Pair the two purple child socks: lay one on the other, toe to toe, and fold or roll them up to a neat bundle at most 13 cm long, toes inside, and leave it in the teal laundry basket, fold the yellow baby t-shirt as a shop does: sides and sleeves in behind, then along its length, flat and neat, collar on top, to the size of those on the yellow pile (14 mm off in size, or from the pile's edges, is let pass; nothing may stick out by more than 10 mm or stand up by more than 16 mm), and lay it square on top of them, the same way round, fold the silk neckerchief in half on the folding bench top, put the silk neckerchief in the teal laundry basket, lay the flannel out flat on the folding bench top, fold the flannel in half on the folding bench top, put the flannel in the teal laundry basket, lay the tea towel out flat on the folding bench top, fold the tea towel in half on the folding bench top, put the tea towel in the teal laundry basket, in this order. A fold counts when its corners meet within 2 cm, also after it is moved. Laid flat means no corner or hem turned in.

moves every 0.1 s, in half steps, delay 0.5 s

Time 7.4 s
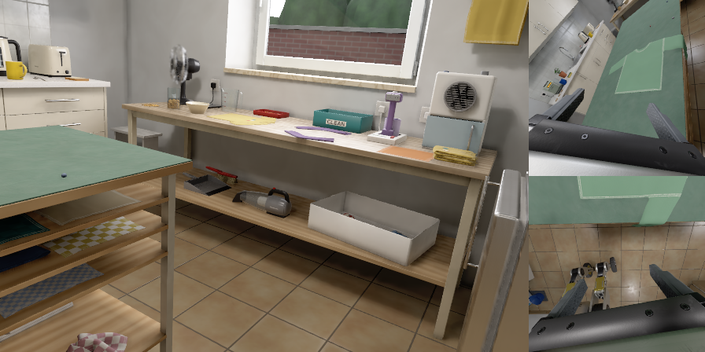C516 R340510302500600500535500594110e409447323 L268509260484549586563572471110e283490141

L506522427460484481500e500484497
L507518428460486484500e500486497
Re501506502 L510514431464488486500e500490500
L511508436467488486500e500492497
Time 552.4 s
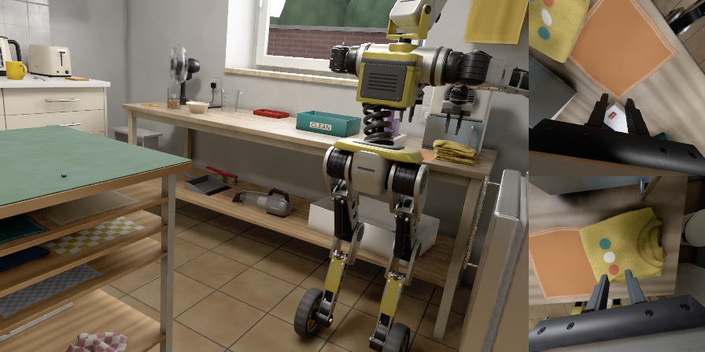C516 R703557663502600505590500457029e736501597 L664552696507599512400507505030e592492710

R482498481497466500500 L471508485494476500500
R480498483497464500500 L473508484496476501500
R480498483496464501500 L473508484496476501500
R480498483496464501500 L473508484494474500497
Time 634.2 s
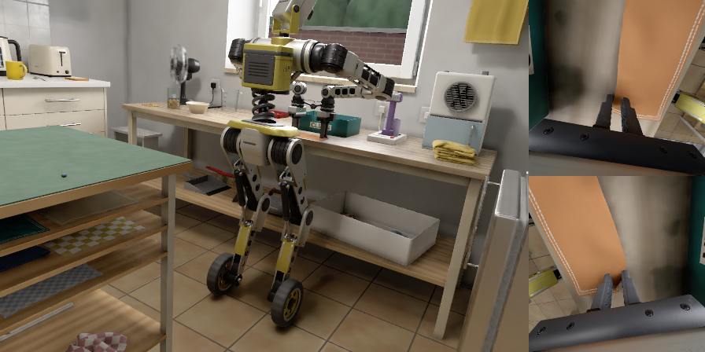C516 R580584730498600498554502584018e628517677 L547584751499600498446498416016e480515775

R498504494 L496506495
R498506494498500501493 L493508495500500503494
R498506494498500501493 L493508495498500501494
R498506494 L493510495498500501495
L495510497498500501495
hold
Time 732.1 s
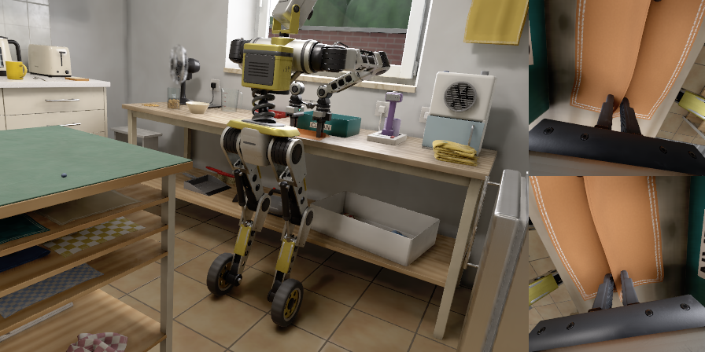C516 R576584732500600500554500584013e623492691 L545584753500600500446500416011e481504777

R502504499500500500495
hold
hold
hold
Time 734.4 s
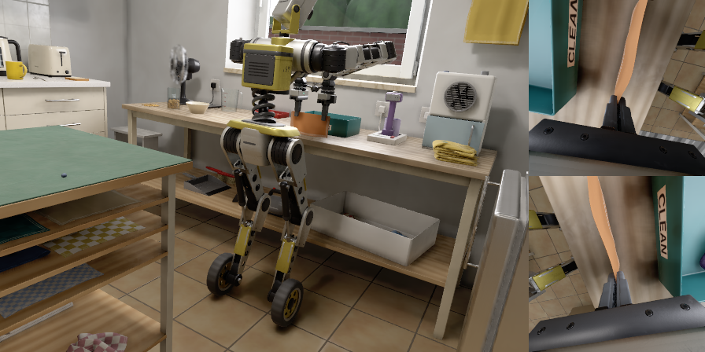C516 R580561735500600500554500584003e626480685 L549561755500600500446500416002e482492778

R530496548 L531496549
R528500542 L526502543
R525504539 L524506537
R524508537 L523506536
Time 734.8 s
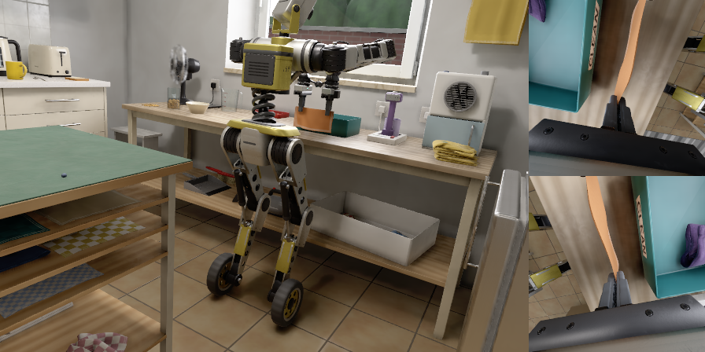C516 R586557743500600500554500584003e625479687 L555557763500600500446500416002e485491778

R521510534 L521508534
R519510531 L520510533
R516514528 L519514529
R516520525 L516520525
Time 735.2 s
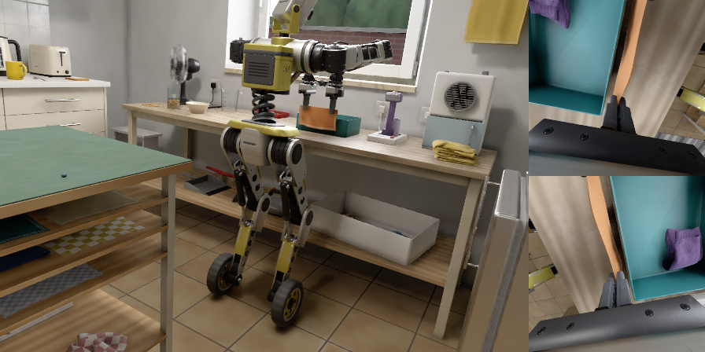C516 R592557752500600500554500584003e623481690 L561557772500600500446500416002e489492777

R514528522 L514526522
R514530522 L512532521e516512494
R514534520 L512534521e520512493
R513544518 L512546521
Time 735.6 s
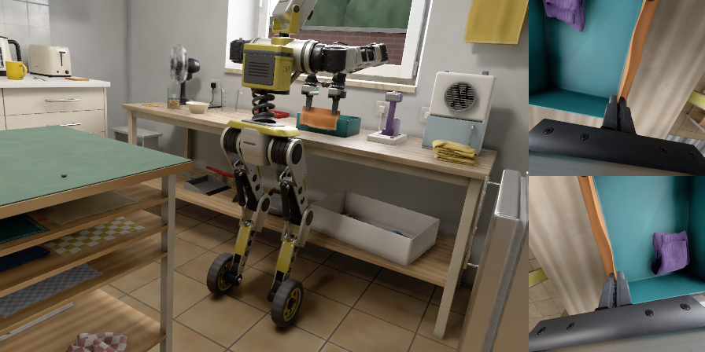C516 R596560760500600500554500584003e620485694 L566559780500600500446500416002e494494776

R513544518 L508552519
R507524515502500499500 L509528513
R506520510 L508520512
R508524512 L508522512
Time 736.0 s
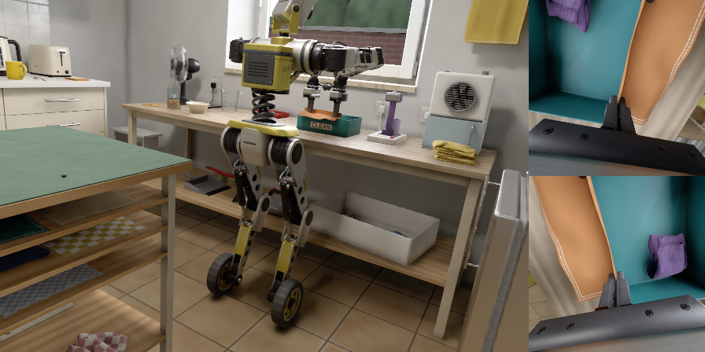C516 R599563763500600500554500584003e617489697 L568562783500600500446500416002e498495774

R508522512 L508522512
R506520510 L506520510
R506520510 L508520509
R508520512 L508520509
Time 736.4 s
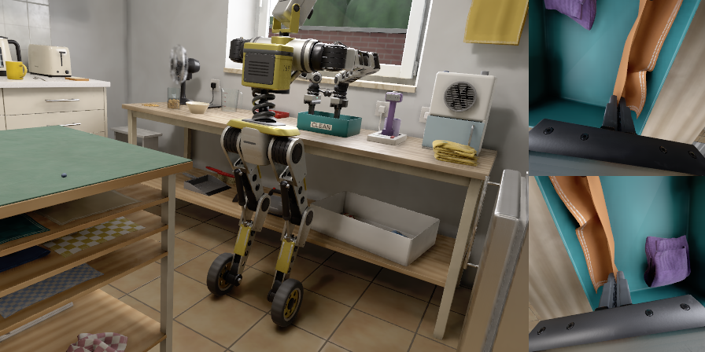C516 R601571767500600500554500584003e615494699 L570571787500600500446500416002e501500773

R508518512 L506518510
R506516510 L506516510
R505516506 L505514509
R504516505 L502516506
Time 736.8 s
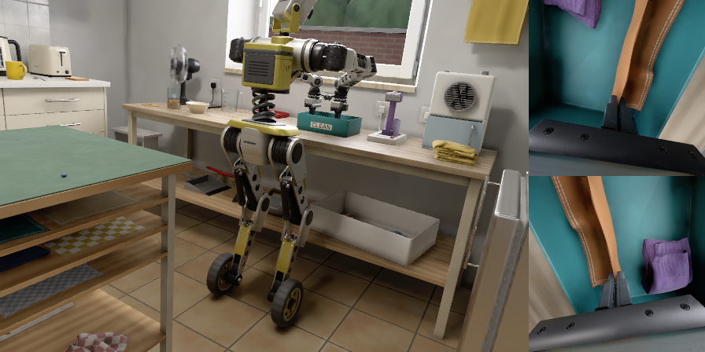C516 R602576769500600500554500584003e612498701 L572576789500600500446500416002e504503771

hold
L501502502
hold
hold
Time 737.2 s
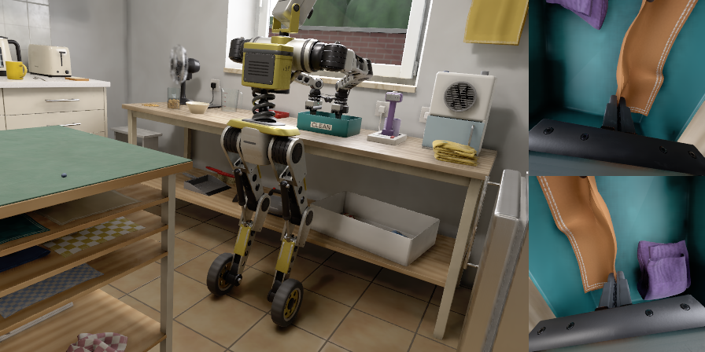C516 R604579771500600500554500584003e609501703 L573578792501600501446501416002e507505770

hold
hold
R503500503 L501500504
R504502507 L504502507
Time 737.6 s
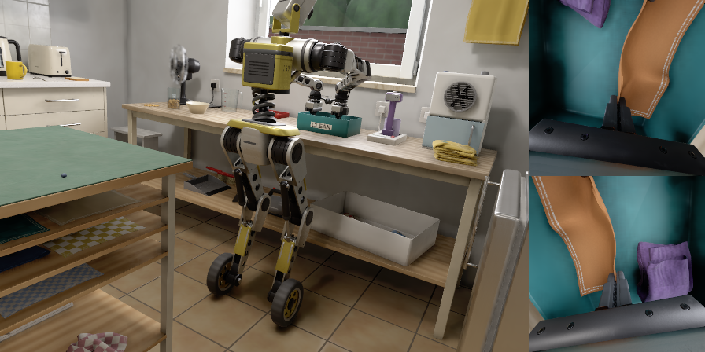C516 R604580772500600500554500584003e608502703 L573580792500600500446500416002e507506769

R503504510 L506502508
R505502509 L506502508
R506500508 L505502509
R505500506 L504500507
R501502504 L503500503
hold
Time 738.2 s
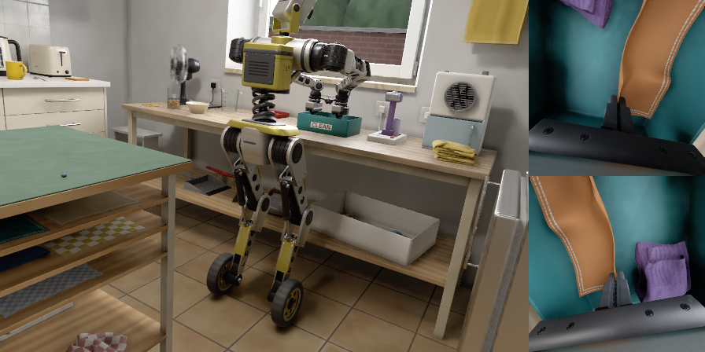C516 R605580773500600500554500584003e606503704 L574580793500600500446500416002e509506768

hold
hold
R500500500500500500506 L500500500500500500510
L500500500500500500506
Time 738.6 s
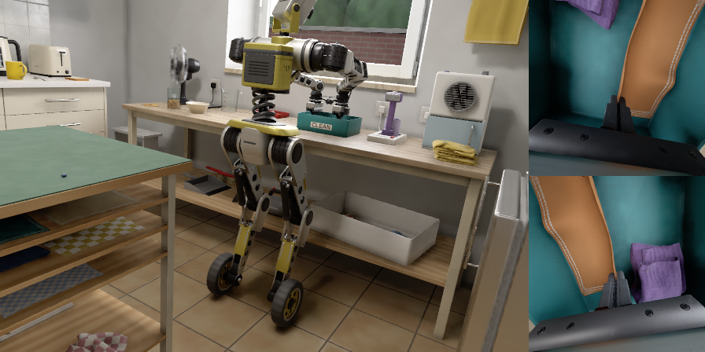C516 R606580774500600500554500584003e605504705 L575580794500600500446500416002e511507767

hold
hold
R499500498500500500508 L500500500500500500511
hold
R500498500
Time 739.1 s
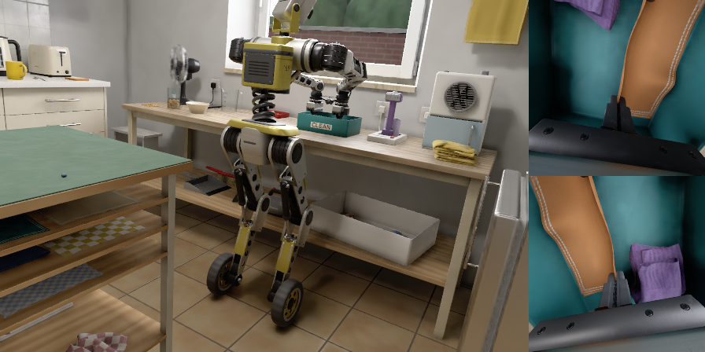C516 R606581774500600500554500584007e604504705 L575580794500600500446500416002e511507767

hold
R498500501500500500505 L503498500500500500507
R500500500
hold
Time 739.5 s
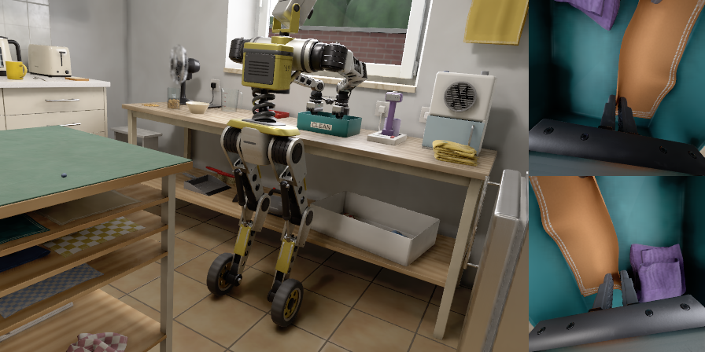C516 R605581774500600500554500584015e605504705 L575580794500600500446500416013e511507767

hold
R500498500 L500498503500500500504
R500496500 L501496504
R501492502 L504494505500500500503
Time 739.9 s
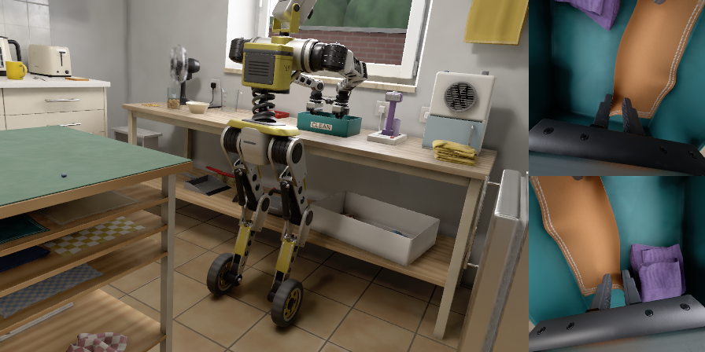C516 R605580774500600500554500584020e605504705 L575580794500600500446500416020e511507767

R500488503 L505490506
R500486503500500500503 L504488507500500500503
R501484502 L504486507
R501482502 L503484503
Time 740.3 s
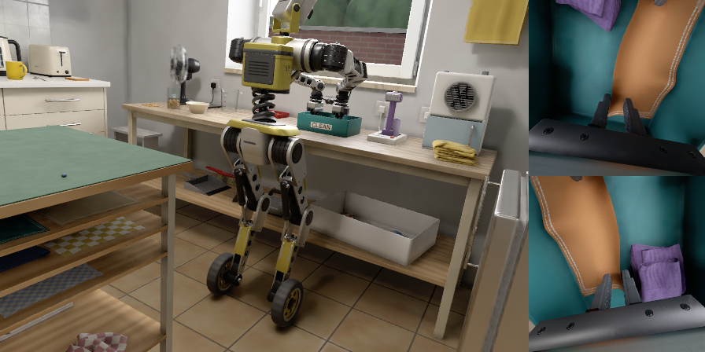C516 R605580774500600500554500584020e605503705 L575580795500600500446500416024e511507767

R500480500 L503480500
R500478500500500500504e506480500 L500478500500500500503
R501474502 L500472500
R501470502500500500503 L498468501e494478508
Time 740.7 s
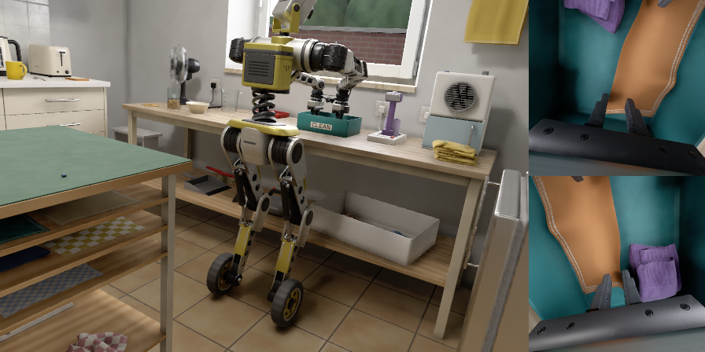C516 R606578775500600500554500584023e605502705 L576578796500600500446500416030e513506766

R501468502 L498466501e495474507
R499466498500500500510 L497464497500500500509
R493458495 L497458490
R489452491500500500513 L494450484500500500512
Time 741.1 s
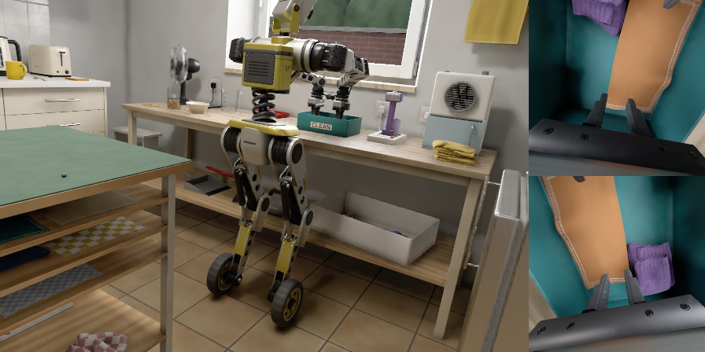C516 R606572775500600500554500584027e606498705 L577572796500600500446500416033e512503767

R485448489 L492448475
R487454488498500501507 L492454475500500500506
R488464489 L493466480
R492478494 L495480488
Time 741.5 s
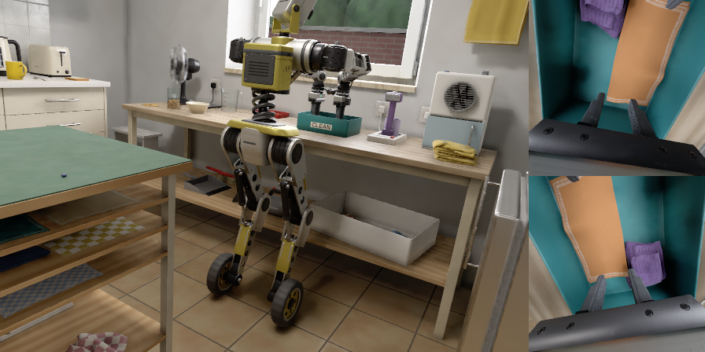C516 R606566775500600500554500584040e609493704 L576566796500600500446500416042e510498769

L498490494
hold
hold
hold
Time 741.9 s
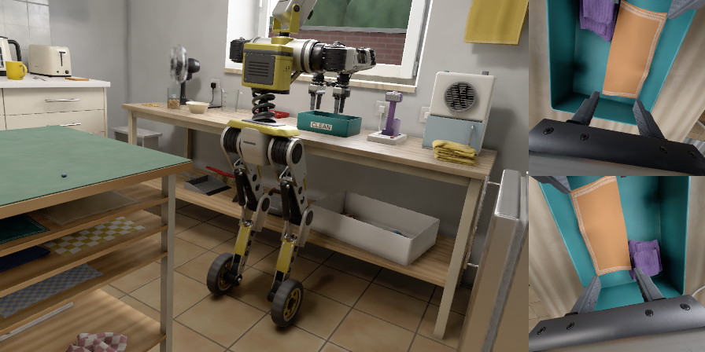C516 R603555772500600500554500584060e612487702 L574555791500600501446501416060e505493772

R503494482505500496497e521480482 L490488495502500496500
R507490462508500494495e541468462 L480474488505500493497
R512486443510500494500 L470460483509498492500e445470518
R514486433512500492497 L465452480511500491500e438462516
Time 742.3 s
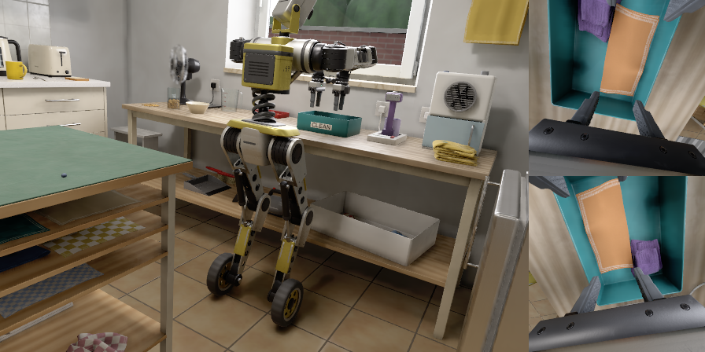C516 R602554772500600500554500584060e612487701 L574553790500600501446501416060e504492772

R518486425516500491500 L458444478512500487500
R518488419516500491500 L452438475514500486500
R520488415513500491500 L448432473515500484500
R523494415512500492500 L446430470515500484497
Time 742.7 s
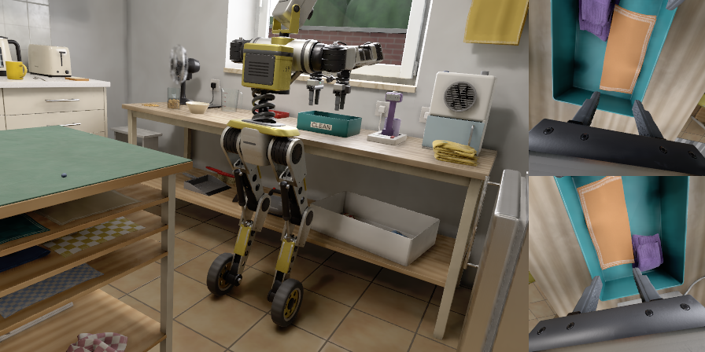C516 R604551763504600506553493584052e619481694 L569547787505600506446507416057e497489775

R529502417511500491500e534488413 L444428471517500483500
R535508418509500492500 L446428470517500483500
R537516416509502492500 L450434472514500486500
R541524415509504492500 L454440476512500487500
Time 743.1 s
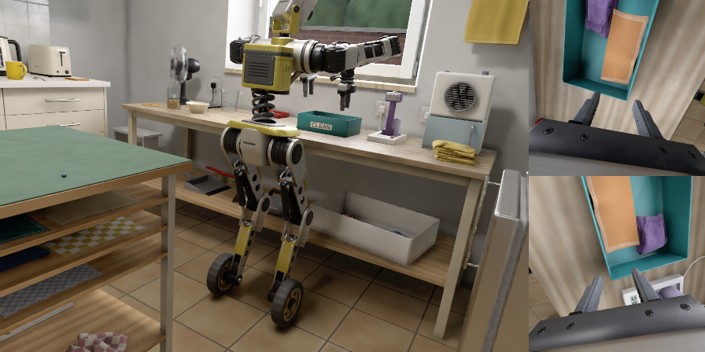C516 R608549748511598517553480582052e631475676 L560535783515598515448521417057e480481777

R545528417508504494500 L458446478512500487500
R546532419506504492500 L461450478512500490497
R546534419506506492500e502548394 L465452480511500491500e457484484
R546536419506506492500e491554390 L467456483511502491500e459486482
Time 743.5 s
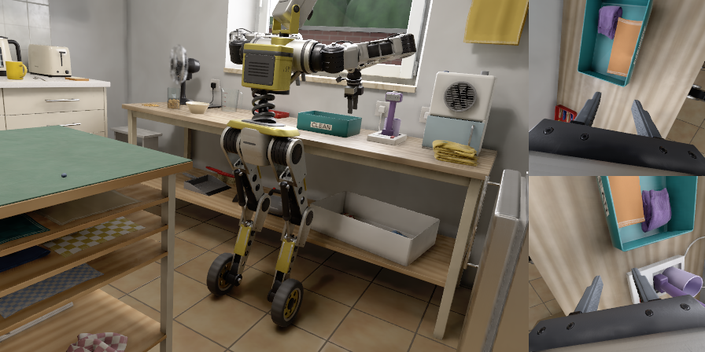C516 R615550730517595525552470580052e638475656 L548520777528592527452538421054e463476776

R545536423505506493500e480550393 L470460483509502489500e463490481
R543532430505506493500e474538404 L471464485508500491500
R534524445503504495500e475524427 L478472490506500495500
R521518463503502497500 L486484493503500497500
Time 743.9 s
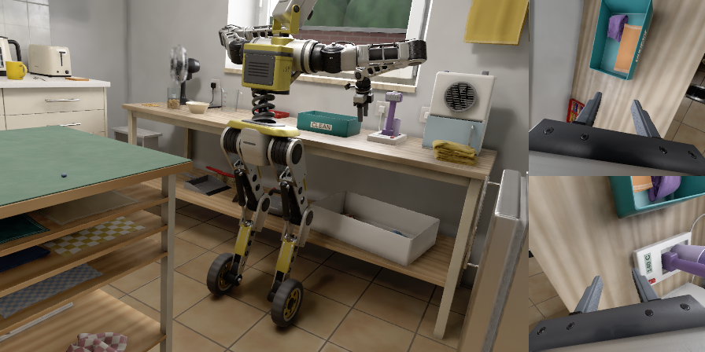C516 R624557712523593530553462576052e640484633 L540509772536586535456549425051e452473772

R510510484502502499500 L496492498
L498498501
R500500500 L500500500
hold
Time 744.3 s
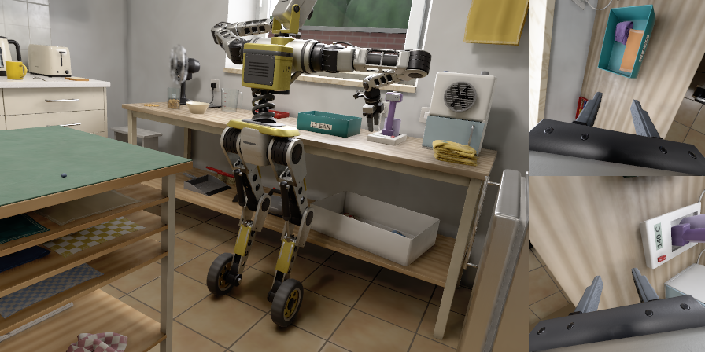C516 R633564697528590533554457572052e635492613 L534501769542581541459557429051e444472769

hold
hold
hold
hold
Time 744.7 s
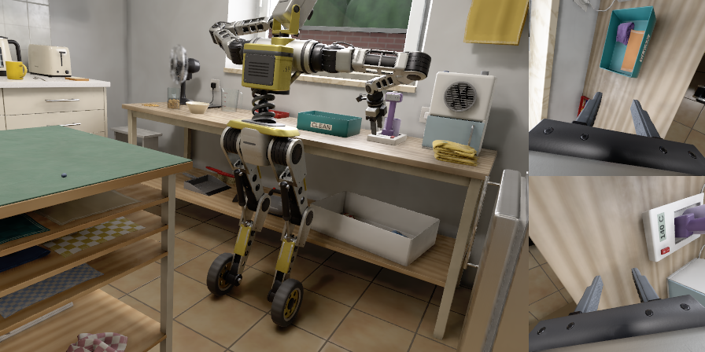C516 R634565695529590533554456572052e634493610 L533500769542581541459557429051e443472769

Re497508497 Le501500502
hold
hold
Re497506497
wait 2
Re497500500
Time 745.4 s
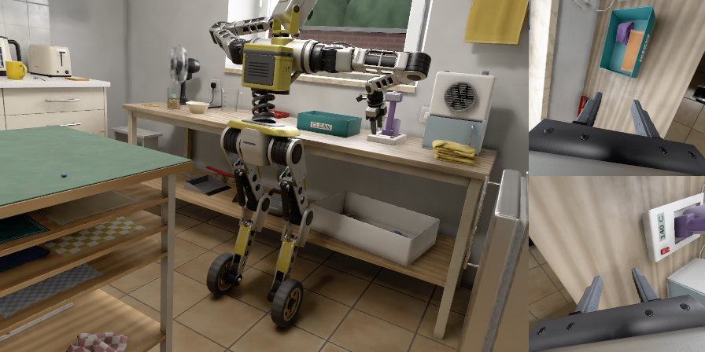C516 R634565695529590533554456572052e634494610 L533500769542581541459557429051e444472769

Re497512497 Le501500502
hold
hold
Re497510497 Le501500502
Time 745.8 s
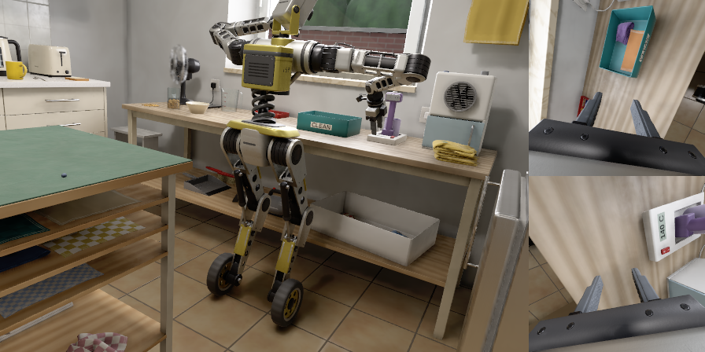C516 R634565695529590533554456572052e633495609 L533500769542581541459557429051e444472769

R501500502
hold
Re496504498
Re495508497
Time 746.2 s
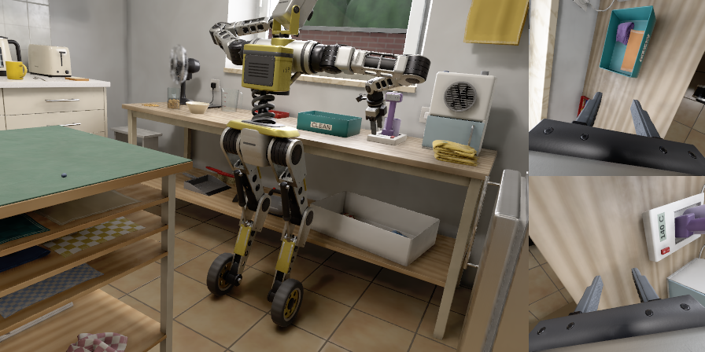C516 R634565695529590533554456572052e633496609 L533500769542581541459557429051e444472769

Re495516497
hold
Re496514495
Re495518494
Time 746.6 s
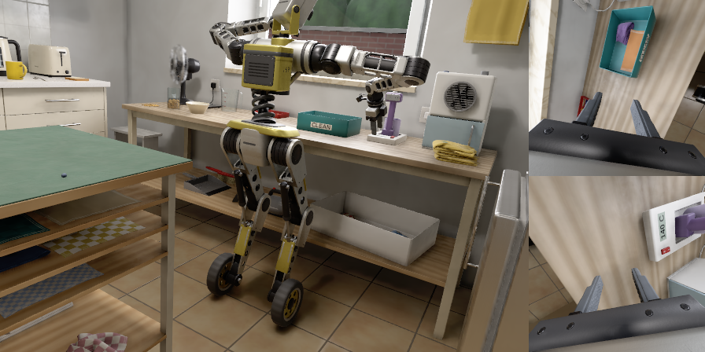C516 R635565695529590533554456572052e633498608 L533500769542581541459557429051e444473769

Re495518494
Re493522495
Re490532495
Re488538492
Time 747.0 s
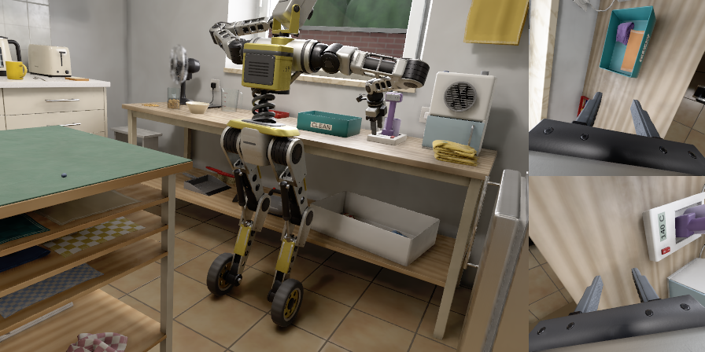C516 R635565695529590533554456572052e632500608 L533500769542581541459557429051e444472769

Re484546493
Re479556494
Re472568495
Re466576500
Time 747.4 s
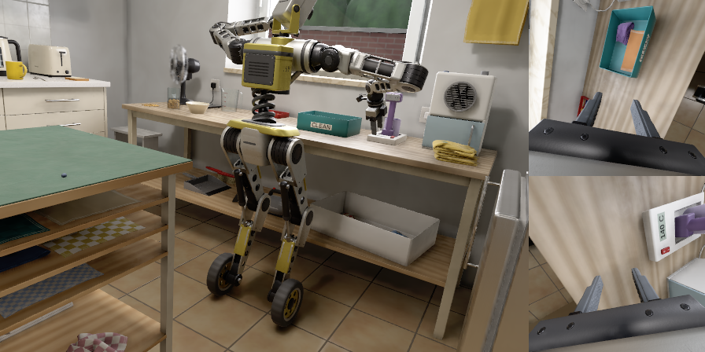C516 R634565695529590533554456572052e631506606 L533500769542581541459557429051e444472769

Re473556502
hold
hold
R507502478500504500500
